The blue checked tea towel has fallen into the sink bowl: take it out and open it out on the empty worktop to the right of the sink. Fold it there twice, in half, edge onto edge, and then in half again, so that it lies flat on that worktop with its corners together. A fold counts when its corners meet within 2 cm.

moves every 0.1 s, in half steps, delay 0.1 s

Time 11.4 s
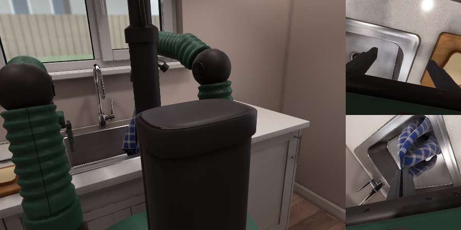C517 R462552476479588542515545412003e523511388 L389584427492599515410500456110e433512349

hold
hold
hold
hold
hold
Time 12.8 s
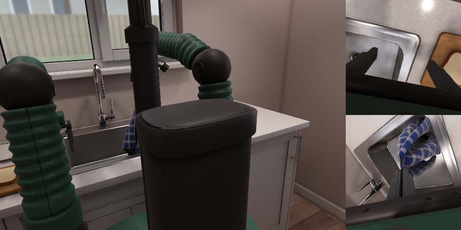C517 R462552476479588542515545412003e523511388 L389584427492599515410500456110e433512349

R502482497e500484500 L502482497e501484498
R502472497e500474500 L501472498e500474500
R502462497e500464500 L501462498e500464500
R501454498e499458502 L501454498e500458500
R501446498e498456503 L501446498e500456500
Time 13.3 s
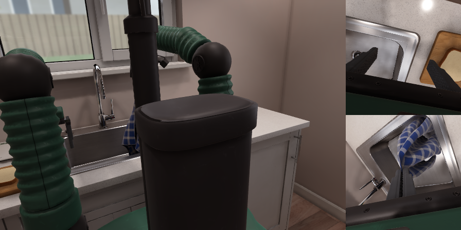C517 R462546476479588542515545412003e523504388 L389578427492599515410500456110e433504348

R501442498e497458505 L501442498e500456500
R501448498e498458503 L501448498e500456500
R501454498e499456502 L501454498e500456500
R503452499e500456500 L501454498e500456500
R503454499e500456500 L501454498e500456500
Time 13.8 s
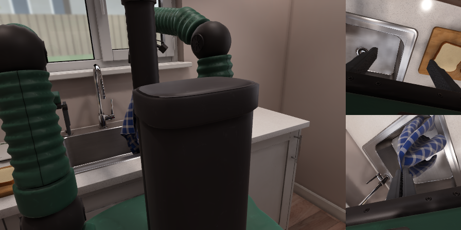C517 R462533476479589542515545412003e522492388 L389565427492599515410500456110e433493348

R502454497e500456500 L501454498e500456500
R502452497e499456502 L501454498e500456500
R501452498e499456502 L501454498e500456500
R501454498e499456502 L501454498e500456500
R501452498e499456502 L501452498e500456500
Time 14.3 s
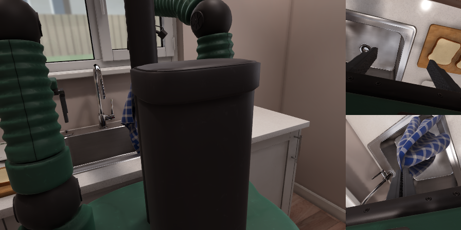C517 R462521476479588542515545412003e522481388 L389554427492599515410500456110e433481348

R502454497e500456500 L501454498e500456500
R502454497e500456500 L501454498e500456500
R501454498e499456502 L501454498e500456500
R501452498e499456502 L501454498e500456500
R501454498e499456502 L501454498e500456500
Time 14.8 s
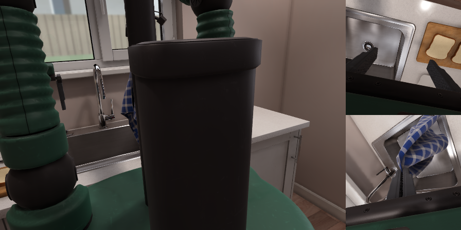C517 R462510476479588542515545412003e523469388 L389542427492599515410500456110e433470348

R502452497e499456502 L502452497e500456500
R502452497e499456502 L502452497e500456500
R502454497e499456502 L503454499e500456500
R501452498e499456502 L503454499e500456500
R503454499e499456502 L501454498e500456500
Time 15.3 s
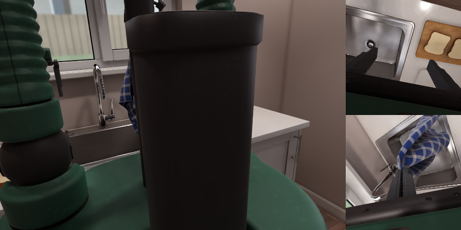C517 R462498476479589542515545412003e523458388 L389530427492599515410500456110e433458348

R503456499e500456500 L501458498e500456500
R502464497e501456498 L501464498e500456500
R500472496e501466498 L501472498e500466500
R502482497e500480500 L502482497e500480500
hold
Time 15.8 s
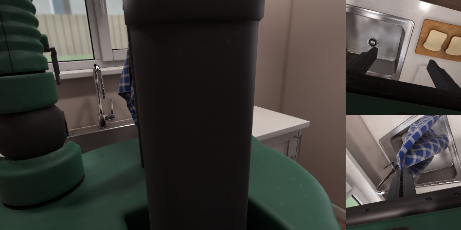C517 R462490476479588542515545412003e523448387 L389522427492599515410500456110e433449349

hold
R501496498
L501496498
hold
hold
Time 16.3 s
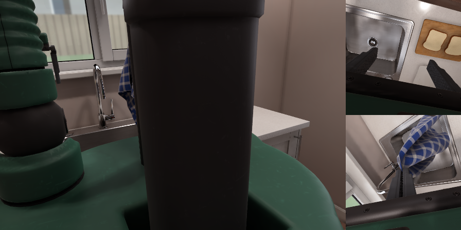C517 R462489476479588542515545412003e523448387 L389522427492599515410500456110e433449348

hold
B500498500
B500494500
B500487500
B500479500
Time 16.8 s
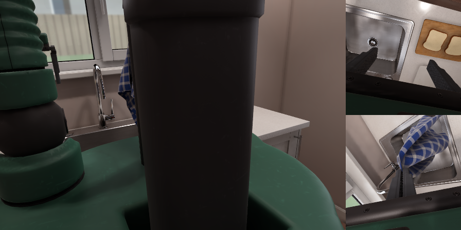C517 R462489476480588542515545412003e525448389 L390522427493599515410500456110e436449350

B500472500
B500466500
B500460500
B500454500
B500449500
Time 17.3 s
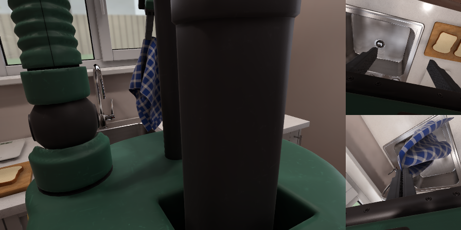C517 R480489484479588542515545412003e543448397 L407522435493599515410500456110e454449358

B500444500
B500440500
B500437500
B501434500
B501431500
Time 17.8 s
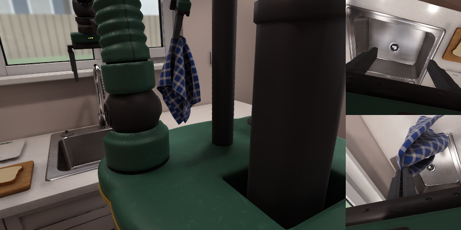C517 R509489499479588542515545412003e573448412 L436522450493599515410500456110e483449373

B500429501
B500428501
L504496498502500501500 B500428500
B500429500
B500431500
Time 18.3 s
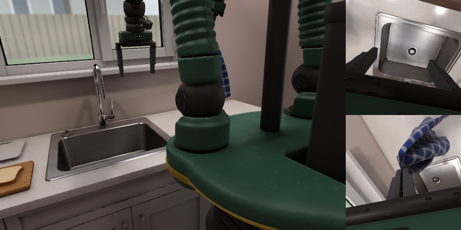C517 R544489516479588542515545412003e608448430 L471522467492598516410500456110e519449390

B500432500
B500435500
B500438500
B500442500
B500446500
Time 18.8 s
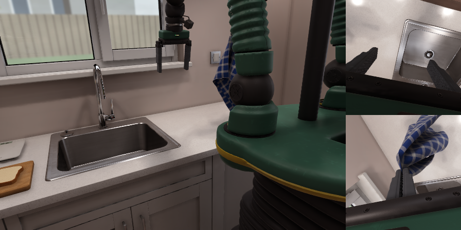C517 R576489533479588542515545412003e640448446 L504522483492598515410500456110e550449406

B500451500
B500457500
B500463500
B500469500
B500475500
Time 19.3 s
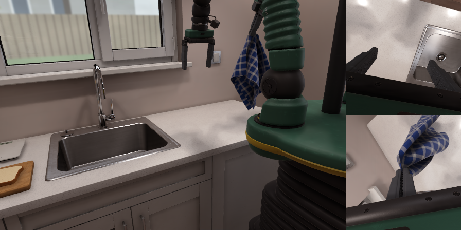C517 R599489544479588542515545412003e660448456 L526522494492598515410500456110e571449416

B500482500
B500490500
hold
hold
hold
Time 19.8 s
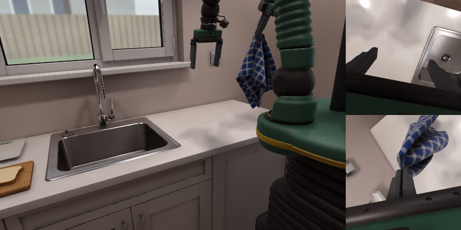C517 R604489547479588542515545412003e664448458 L532522497492598515410500456110e575449418

hold
hold
hold
hold
hold
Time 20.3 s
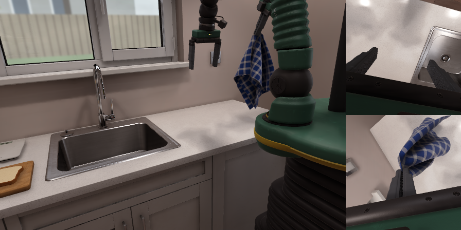C517 R604489546479588542515545412003e664448458 L531522497492598516410500456110e575449418

hold
hold
hold
hold
hold
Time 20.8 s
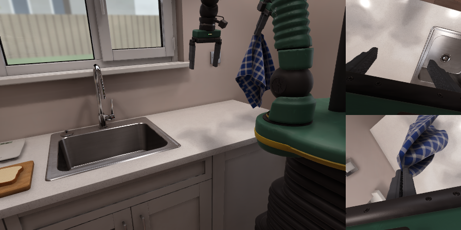C517 R604489546479588542515545412003e664448458 L531522497492598516410500456110e575449418

R474514470499512506500
R444532442495524511500
R431540429494530513500
R433542437494528513500
R445548459495522511500
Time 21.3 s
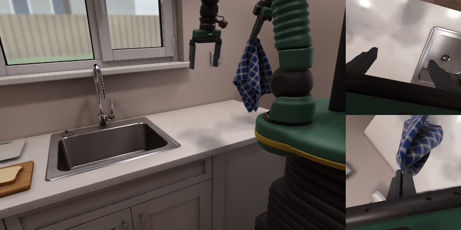C517 R593496536480588543497543410003e664448455 L531522497492598516410500456110e575449418

R462558486496516510500
R482568522499510509500
R497574547
R506578563502502504500
R510578567505500503500
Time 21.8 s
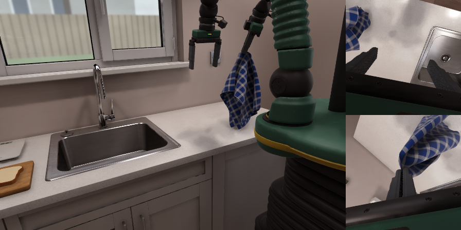C517 R585514538479588543484541410003e660449461 L531522497492598516410500456110e575449418

R511578570
R511578570505500503500
R511580570505500503500
R512580568506500501500
R511578570506500501500 L504498498
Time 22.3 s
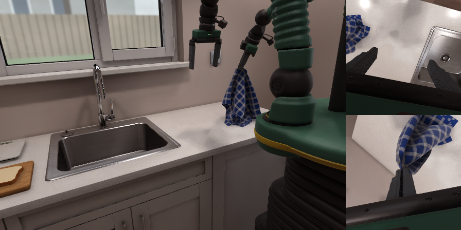C517 R587536556477586546484543411003e654453473 L531522497492598516410500456110e575449418

R511578570505500503500 L502504497500500500492
R511578573507500504500 L500520496
R511578573508500503500 L498540492500500500481
R510576575508500503500 L498566487
R510574575510500504500 L498586485500500500479
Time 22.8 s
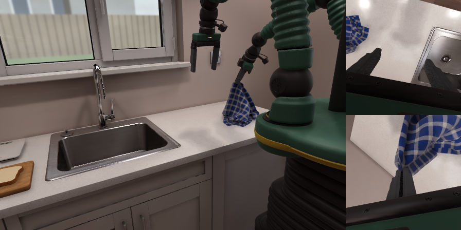C517 R588557575476583549483546413003e647462489 L530528496492598516410500456084e575449418

R512576576508500505500 L496598483
R509576576508500505500 L494600482500500500479
R511574577510500504500 L494600482
R511574577510500504500 L496598483500500500482
R511572577508500503500 L498588485
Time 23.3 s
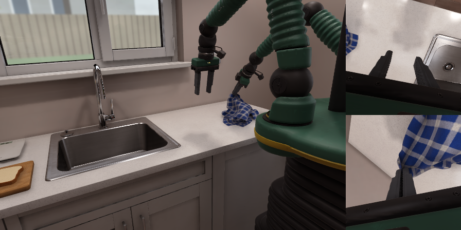C517 R590578594473579554481551416003e642478506 L529555492493599515410500456043e571450424

R513570578508500503500 L498572487
R511568580 L499544490
R511562577 L500520493
R511538551 L502504497
hold
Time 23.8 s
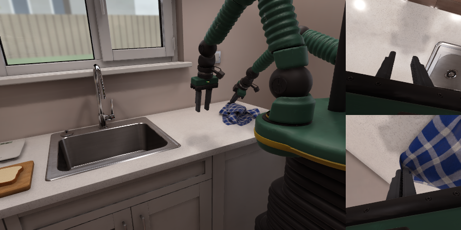C517 R591596614472578556480553417003e643499519 L528569490493599515410500456035e568452429

hold
hold
hold
hold
R502498501
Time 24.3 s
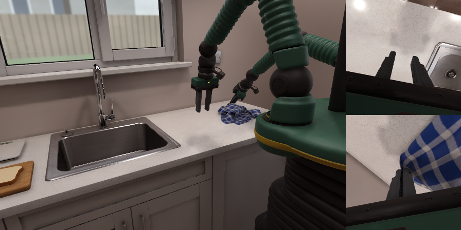C517 R592596615472577557481554418003e643499519 L528569490493599515410500456035e568452429

R502498501 L500498500
hold
hold
R501496498502500501533
hold
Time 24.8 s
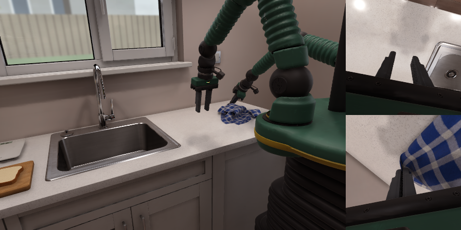C517 R592597615472577557481554418003e643500520 L528569490493599515410500456035e567452429

hold
hold
hold
hold
R501490498
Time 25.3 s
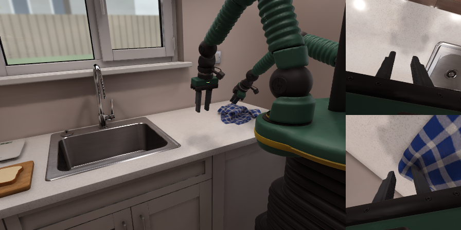C517 R592597615471576558480554418036e643500520 L528569490493599515410500456035e567452429

R502456497
R501420494498500499500
R500412477496496495500
R499428457492492490500
R497454430488486485500
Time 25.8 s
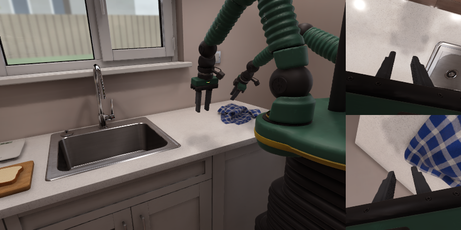C517 R592581611472579555484553416036e647488515 L528569490493599515410500456035e567452429

R495472410484482483500
R495482398483480482500
R494486393482480479500
R494488388480480478500
R494490388480480478500
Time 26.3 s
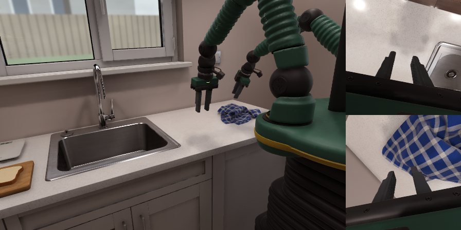C517 R590576586479590539507541409036e648476507 L528569490493599515410500456035e567452429

R495492391480478478500
R495496391480478478500
R491508398479478480500
R486522404478476482500
R481540413479476485500
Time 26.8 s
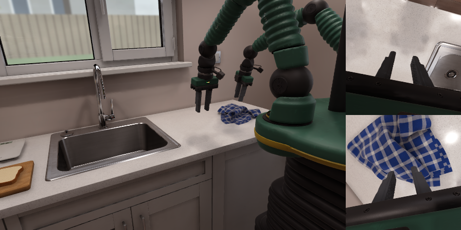C517 R588578560489597520531523408036e647471502 L528569490493599515410500456035e567452429

R477550420479476485500
R476556424479476485500
R478552430480476487500
R489534453486484492500
hold
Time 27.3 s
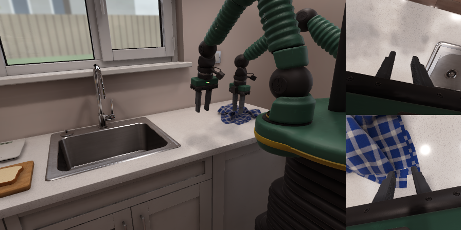C517 R583591542499600503550503413036e639479506 L528569490493599515410500456035e567452429

R502498497
hold
hold
R505518496493500496500
R506538494486498492500
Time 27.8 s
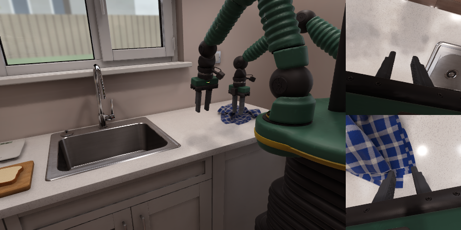C517 R583592542500600501550501414036e639481507 L528569490493599515410500456035e567452429

R505546496487498494500
R504542498492498497500
R504524498
hold
hold
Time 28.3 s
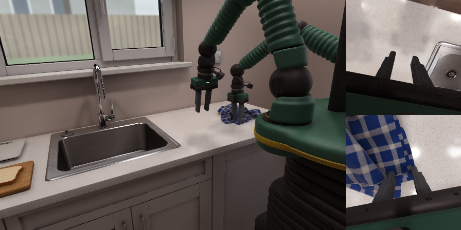C517 R583601541503600494551493415036e636489511 L528569490493599515410500456035e567452429

hold
R503498499
R503500499
R503504499
R501508498
